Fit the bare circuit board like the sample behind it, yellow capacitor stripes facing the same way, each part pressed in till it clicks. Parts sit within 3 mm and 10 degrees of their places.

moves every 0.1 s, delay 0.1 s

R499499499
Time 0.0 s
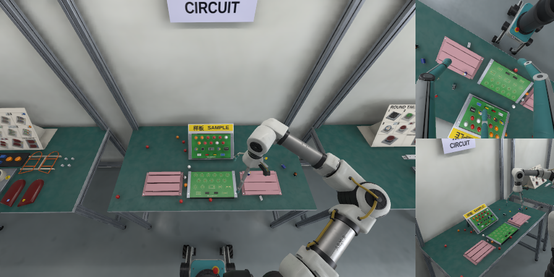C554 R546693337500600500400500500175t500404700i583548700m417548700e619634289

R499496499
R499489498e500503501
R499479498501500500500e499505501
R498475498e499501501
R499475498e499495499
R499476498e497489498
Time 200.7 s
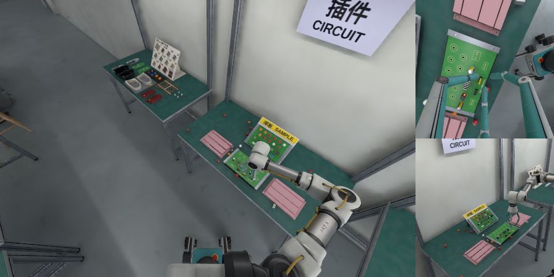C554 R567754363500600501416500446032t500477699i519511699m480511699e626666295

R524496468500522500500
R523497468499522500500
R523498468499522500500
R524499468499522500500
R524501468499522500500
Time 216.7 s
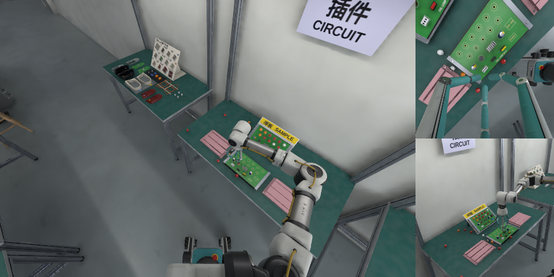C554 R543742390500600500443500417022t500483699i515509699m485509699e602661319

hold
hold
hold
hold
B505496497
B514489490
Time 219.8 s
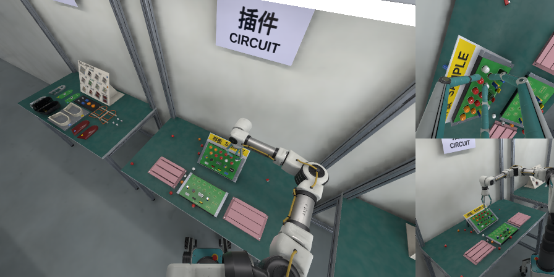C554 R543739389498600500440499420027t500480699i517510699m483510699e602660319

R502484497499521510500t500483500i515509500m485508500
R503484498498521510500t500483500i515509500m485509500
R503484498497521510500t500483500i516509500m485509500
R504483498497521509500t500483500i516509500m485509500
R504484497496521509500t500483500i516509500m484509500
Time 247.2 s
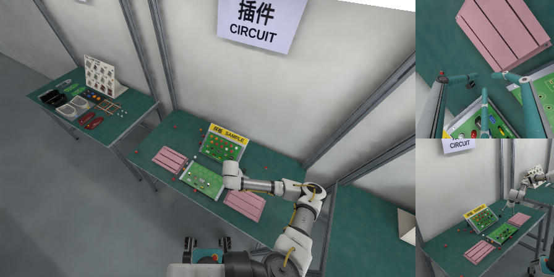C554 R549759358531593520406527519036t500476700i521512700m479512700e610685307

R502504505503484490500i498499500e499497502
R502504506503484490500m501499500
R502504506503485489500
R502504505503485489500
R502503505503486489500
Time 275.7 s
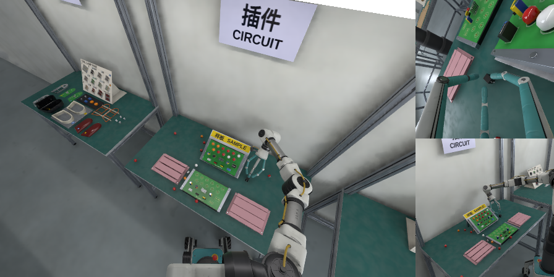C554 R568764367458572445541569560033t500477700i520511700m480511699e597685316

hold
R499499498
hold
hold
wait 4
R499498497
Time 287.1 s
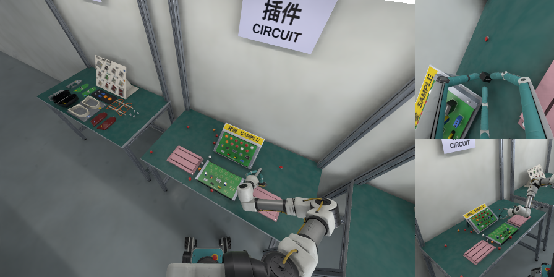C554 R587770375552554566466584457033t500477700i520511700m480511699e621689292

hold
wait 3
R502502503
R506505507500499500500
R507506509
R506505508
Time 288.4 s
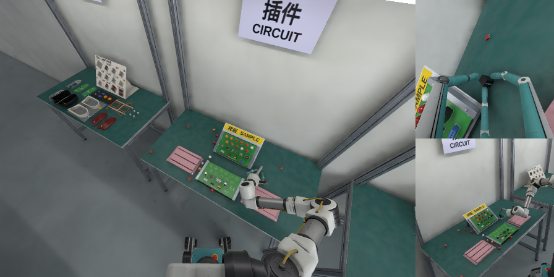C554 R590773380551554567467584457033t500477700i520511700m480511699e621690292

Rt500504500i497498500m502499500
Rt500506500i495497500m504498500
Rt500506500
Rt500506500i495497500m504498500
Rt500506500i495497500m504498500
Rt500506500i499499500m501500500
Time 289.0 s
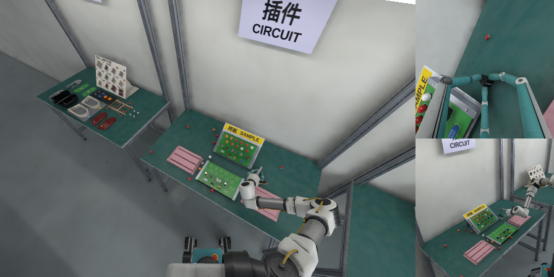C554 R590773380551554567467584457021t500485700i515509700m484509700e621689292

Rt500506498i492495497m507496498
Rt500511495i484491493m515491494
Rt500516493i477488490m522487491
hold
Ri479490491m521489491
hold
Rt500513495
hold
R499498499
R499492499
R499484499500501501500
R499479498500502507500i478491491m522490491
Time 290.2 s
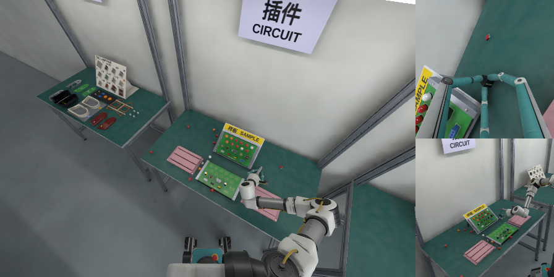C554 R590773380551554567467584457015t500489698i513506699m486507699e621689292

R500479497501504515500
R499482494502506520500
R499484492502507522500e519481480
R497486490501507522500t500510497i477491491m523491491
R497487489500508522500
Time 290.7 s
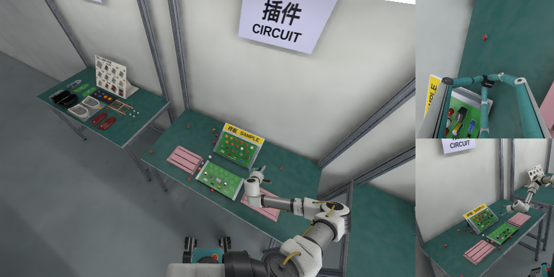C554 R589766378543563564447575461014t500490697i513507699m486507699e627683286

R496489487499508521500
R496491487499508521500i476492491m523491491
R496492487499509521500
R497493486498509521500
R496493486498509521500t500509497i476492491m523492491
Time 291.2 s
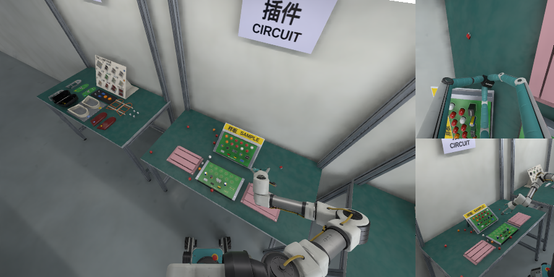C554 R587762373528576559421553469014t500490697i513507699m486508699e634677277

R496494486497510521500
R496494486497510521500
R496495486496510520500
R496496486496510520500
R497496486495510520500
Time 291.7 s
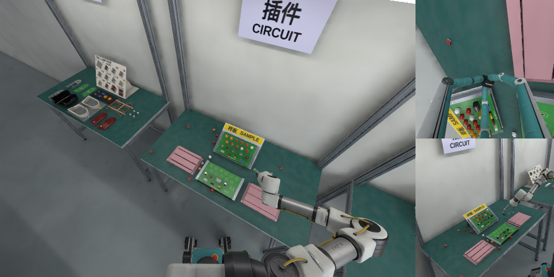C554 R585761366510584553405524480014t500491697i513507699m486508699e638671267

R497497486495511520500t500508498i476493490m523493491
R496497486494511519500
R496498486494511519500
R496499486493511519500
R496499487493511519500
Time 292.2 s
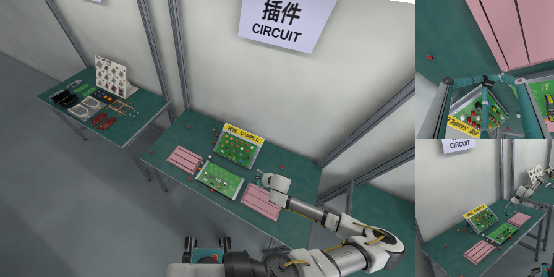C554 R582760360493589546400494496014t500491698i513508699m486509699e641666259

R497500486492511519500
R496501487491510518500
R497502486491511518500t500506498i476493490m524493490
R496503487491511518500
R497504487490511517500
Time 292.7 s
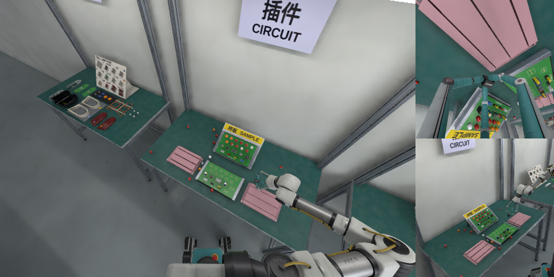C554 R579761354474589538407467515014t500491698i513508699m486509699e642663254

R497506488489510517500i475494490m524493491
R497508490489510517500
R498511492490509515500
R498512495491508512500t500505498
hold
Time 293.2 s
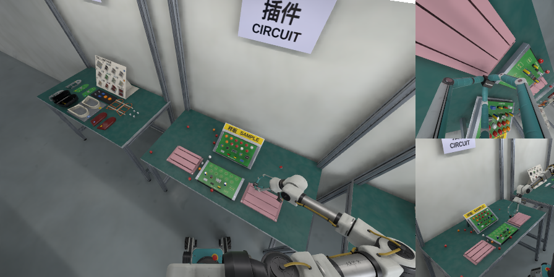C554 R578764349457585530423448536014t500491698i513508699m486509699e643662252

R498503499497502503500t500505499
hold
Rm525494491
R499499499
hold
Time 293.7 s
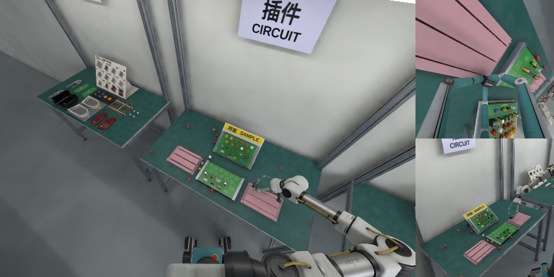C554 R577767348453584527428445542015t500490698i513508699m486509699e642663253

hold
R498501499499500494500t500504499
R497502499498500489500
R496503499497500486500
R496503499498500488500
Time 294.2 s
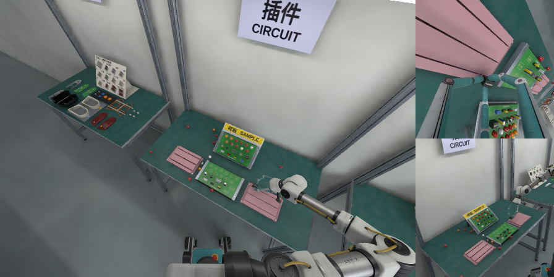C554 R577768348457587526425450543015t500490698i513508699m486509699e642663254

R497502499499500492500
R498502499
R499502499
R499502499
R499502499
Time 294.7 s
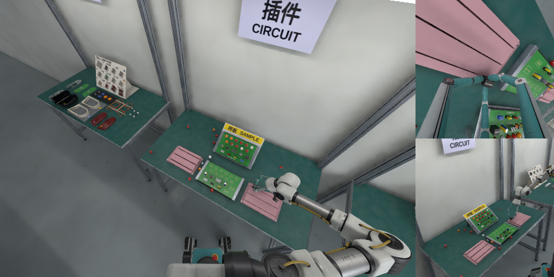C554 R577769348467591524419460543015t500490698i513508699m486509699e642665257

R499503499i474494490
hold
R499503498
hold
hold
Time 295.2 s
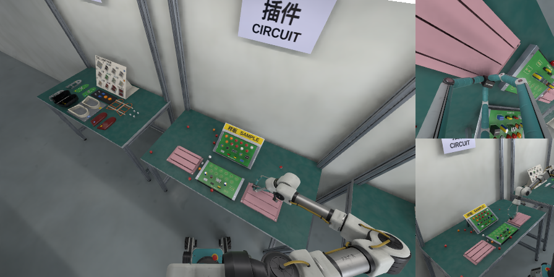C554 R578770349467591525419460543015t500491698i513509699m486510699e642665258

hold
R499500499
R499498499
R499497499
R499496499m525493490
R498496498500501500500
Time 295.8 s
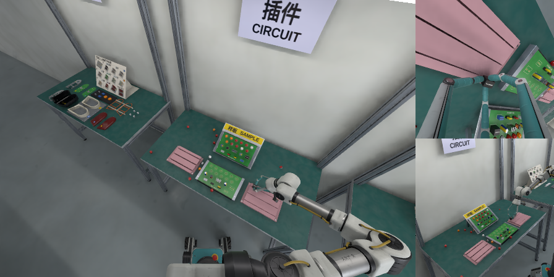C554 R578769348467591524419460543015t500491698i513509699m486510699e642665257

R497497497500502500500
hold
hold
R499500499
R499502499
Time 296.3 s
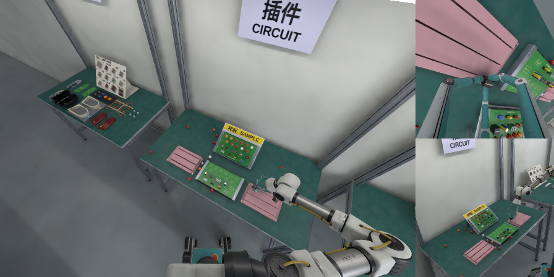C554 R577769348468591525420460545015t500491698i513509699m486510699e642665257

R499504499
R499504499
hold
hold
hold
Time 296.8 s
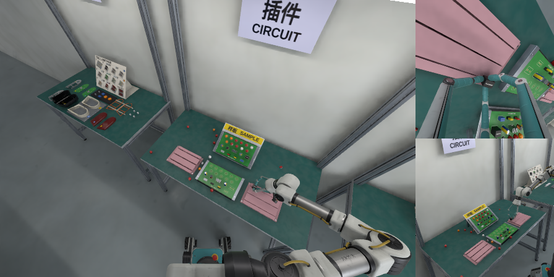C554 R577770348468591525420460545015t500491698i513508699m486510699e642665257

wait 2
R498500499
R499501499
R499501499
hold
R499500499
hold
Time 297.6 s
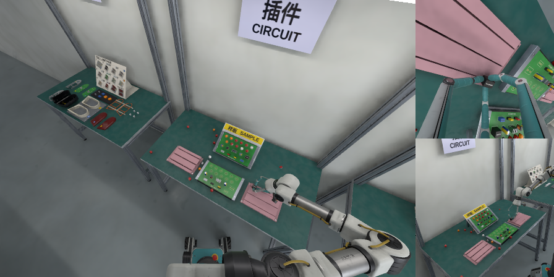C554 R577771348468591525420460545015t500491698i513509699m486510699e642665257

hold
Rt500502500i487497496m513496496
Rt500499500i500500501m500500501
Ri501500500m499500500
Rt500498500i501501500m499501500
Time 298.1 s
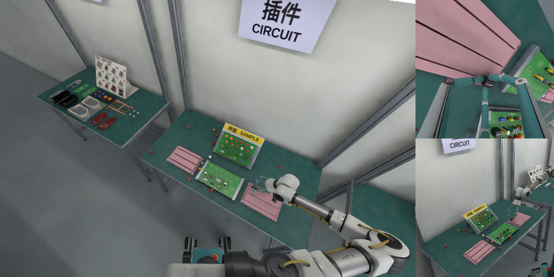C554 R577771348468591525420460545017t500490698i514509700m484510700e642666257

Rt500498500i501501499m499501499
Rt500497500i502502499m499501499
Rt500489501i507504500m493504500
Rt500489500i507503500
Rt500488501i504501500m495502500
Rt500490501m500499500
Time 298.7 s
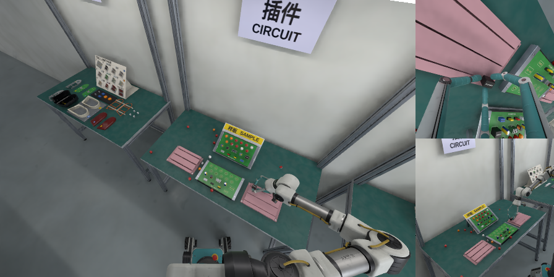C554 R577771348468591525420460545031t500483698i520513699m478514699e642666258

Rt500490502m502498500
Rt500490502
Rt500490503
Rt500489503
Rt500489503
Rt500489503
Rt500488503
R501501498
R501499498t500488503
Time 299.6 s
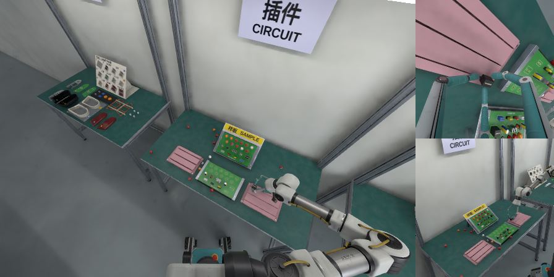C554 R577770348468591525420459545035t500478699i521513699m479513699e642666258

R501496498t500488503
R500493498
R500490498t500491502
R499488499498504499500t500493501i501500501
R498488500495510499500t500500499i501500500m499500500
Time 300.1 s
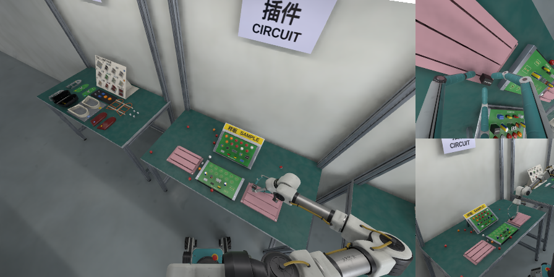C554 R577768348468591525420460545043t500466702i521513699m479513699e642665257

R497489501491515498500t500507498e499498509
R496491501489519498500t500509498e497499515
R496492502489520497500t500507499
R496493501489521497500
R496494501490521497500
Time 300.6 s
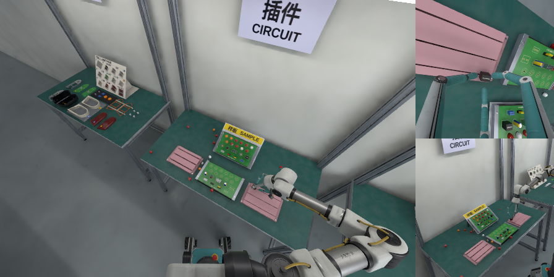C554 R577764348476595519434470568038t500474700i522513699m478513699e641664261

R496493502490522497500
R495494502491522496500
R495493502491522495500
R495494502491522495500
R496494502492522495500
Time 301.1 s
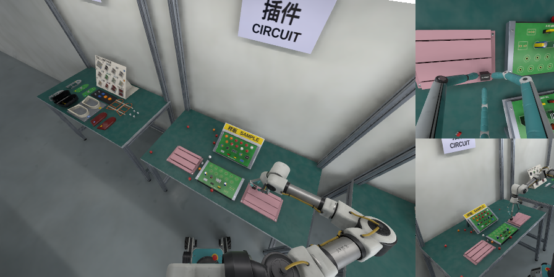C554 R576762348486598511459484590038t500475700i522513699m478512699e639666269

R495494503493522495500
R495494502493522494500
R495495502494521494500
R495498502494519494500
R496499502496514495500
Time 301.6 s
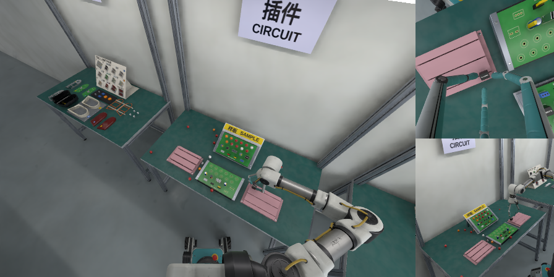C554 R575761349497600503491497600038t500475700i522513699m478512699e635668277

R497499501498508497500
hold
R500499499500501500500
hold
hold
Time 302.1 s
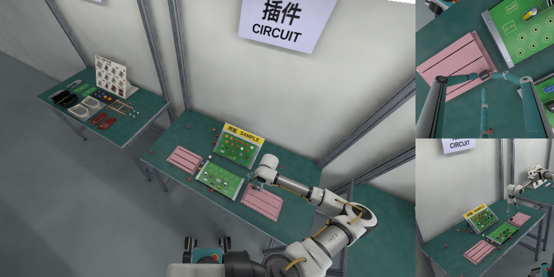C554 R575761350500600500501500600038t500475700i522513699m478512699e633669281

hold
hold
R498506498
R497514498500501500500
R497518499
R498517499
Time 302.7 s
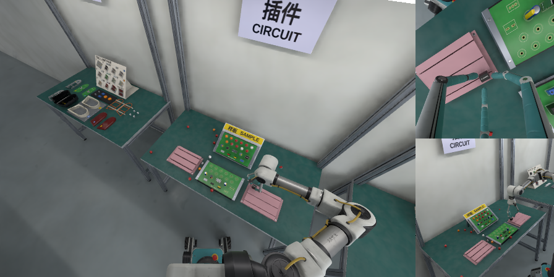C554 R575764349500600500501500600038t500475700i522513699m478512699e633670282

R499513499e499502501
R499510499
R499506500
hold
hold
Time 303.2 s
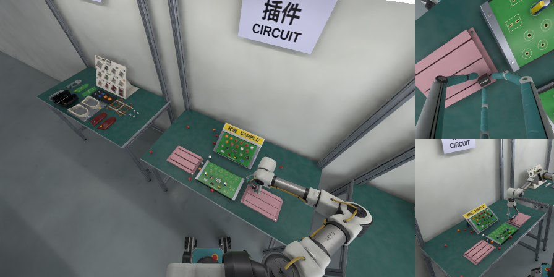C554 R575770350500600500501500600038t500475700i522513699m478512699e632672283

hold
Rt500503499i498499500m502499500
Rt500506499i496498500m504498500
Rt500505500
Rt500504500i496498500m504498500
Rt500504500i496498500m504498500
Rt500504500
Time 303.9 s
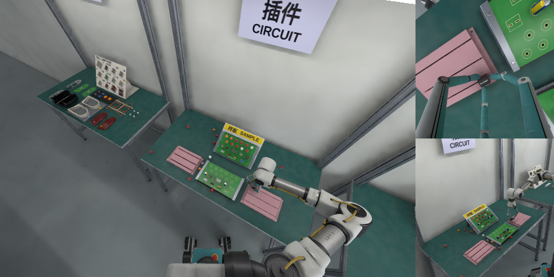C554 R574770350500600500501500600028t500480699i518511699m482510699e632672283

Rt500504500i497498500m504498500
Rt500499500i496498500m499500500
Rt500503499i497498499m504498499
Rt500511496i487492495m514492495
Rt500519493i479488490m524486490
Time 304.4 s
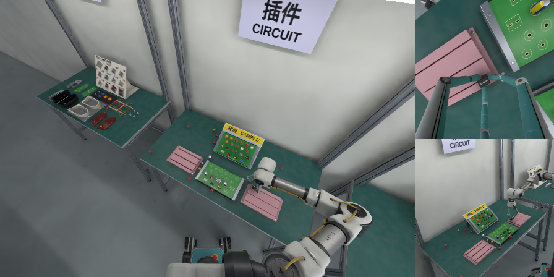C554 R574770350500600500501500600021t500483699i514508699m484509699e632672283

Rt500521492i475485488m526484488
Ri475486489m526483488
Rt500520493m526482487
Ri475486489m527482487
Rt500521492m527481486
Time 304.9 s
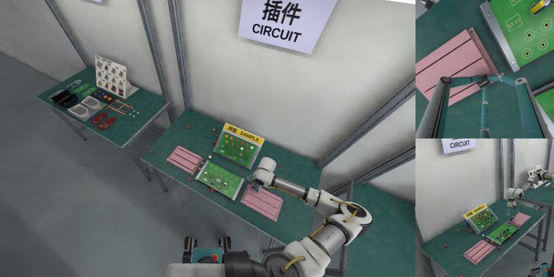C554 R574770350500600500501500600016t500486698i511507698m486509699e632672283

Rt500522492i475486488m528481486
hold
R499497499
R499490499500499500500
R499483499500496500500
R498481499500490500500
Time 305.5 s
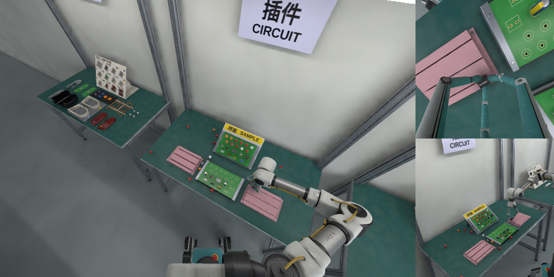C554 R574768349500600500501500600016t500486698i511507698m486509699e632672282

R497484499500483499500
R495487499500478499500
R494489499499477500500
R493490499499477500500
R492491499499477500500m528480486
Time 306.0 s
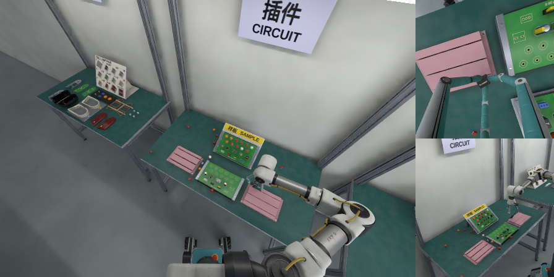C554 R573762349500600500474500596016t500486698i511507698m486509699e633670283

R490492499500476500500
R490492498500476500500
R490493498500477500500e499495504
R490493498500477500500
R489494499500477500500
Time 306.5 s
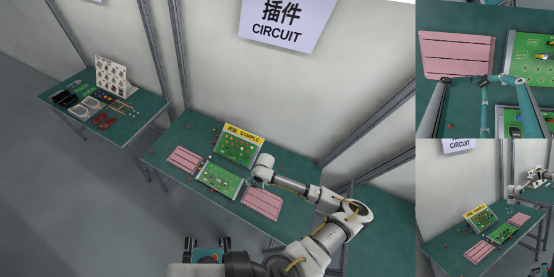C554 R569759349500600499441501581016t500486698i511507698m486509699e632669285

R489494499500476500500
R489495499500476500500
R488495499499477500500i475486489m528479485
R488496498499477500500
R488496499500477500500
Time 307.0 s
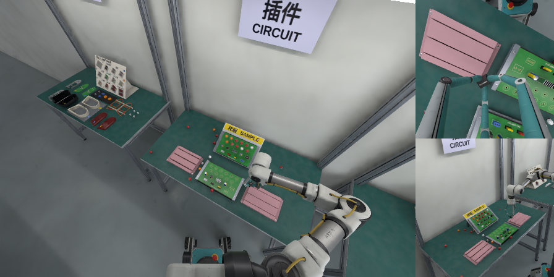C554 R565757349500600499416501555016t500486698i511507698m486509699e630668288

R489496498500477501500
R489496499500477501500
R488496499500477500500
R488497499500476500500e496497507
R488497498500476500500
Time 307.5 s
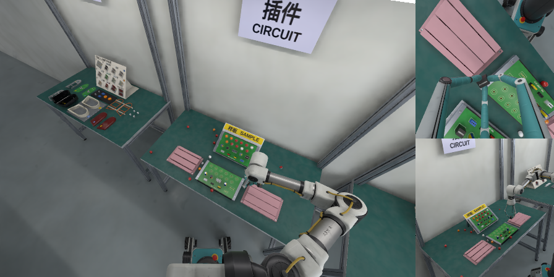C554 R560756349500600499402500522016t500486698i510507698m486508699e629668290

R488497498500476500500
R488498498500477500500
R488498499500477500500
R489498499500477501500
R488498499499477501500
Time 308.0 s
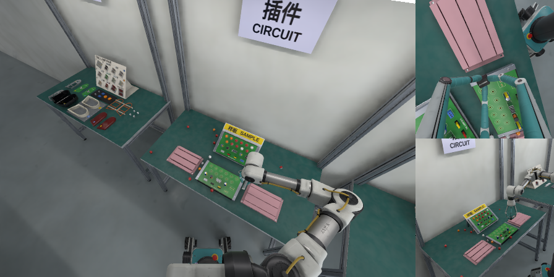C554 R555755348500600498401500486016t500486698i510507698m486508699e627667294

R488498499500477501500
R488498499500477500500
R488498498500477500500
R488499498500476500500e495497507
R488499499500476501500
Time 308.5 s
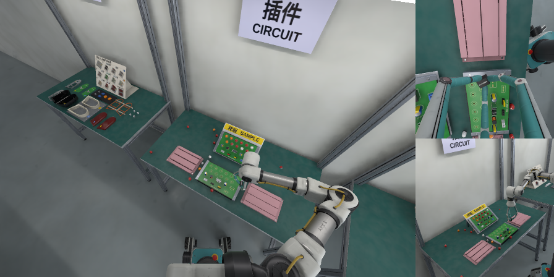C554 R551755348500600498412499452016t500486698i510507698m486508699e624668297

R488499499500477501500
R489500498500477500500i477486490
R488501498500477500500
R488501498500477500500
R489501499500477501500
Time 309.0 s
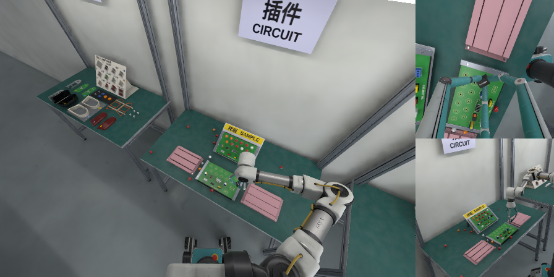C554 R546756348500600498435498424016t500486698i511507698m486508699e622667300

R489501499500477501500
R489502499500476501500
R489503498500476501500m529479484
R490504498500477500500
R490505498500477500500e495499506
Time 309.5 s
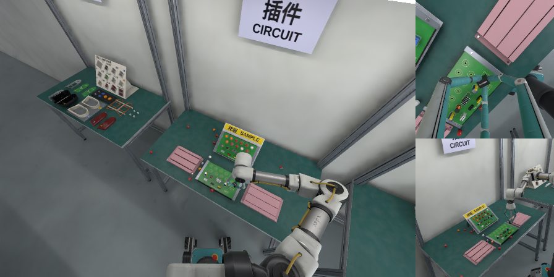C554 R541757348500600497466497406016t500486698i511507698m486508699e619668303

R491507499500477500500
R494508500500479501500
R496509499500483501500
R498506499500489501500
R498503499500495500500
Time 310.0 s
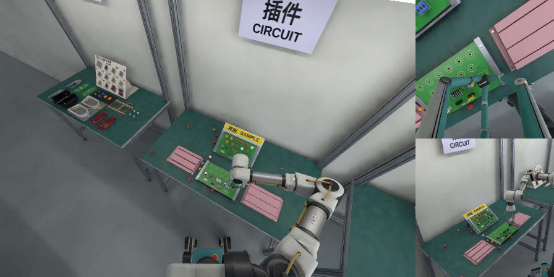C554 R539761347500600497497497400016t500486698i511507698m486508699e617668306

hold
hold
hold
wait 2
R500503499498500501500
R501507499495499502500
